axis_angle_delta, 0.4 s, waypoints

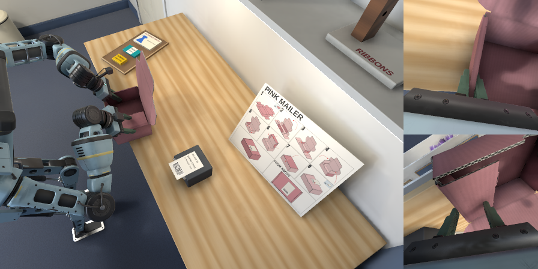R 500 -97 844, 60 12 -79, 12 96 24, 54. L 503 115 798, 48 -6 -88, -13 -99 -1, 9. Base. Camera 482 -763 1694, 26 48 -84, 88 -47 0

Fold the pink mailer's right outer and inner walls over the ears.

right position: -0.1 -0.2 -3.5; rotation: -0.99 0.15 0.02 21.1; gripper: 5.0
left position: 0.0 -0.2 0.0; rotation: -0.49 -0.73 -0.48 0.4; gripper: 0.4
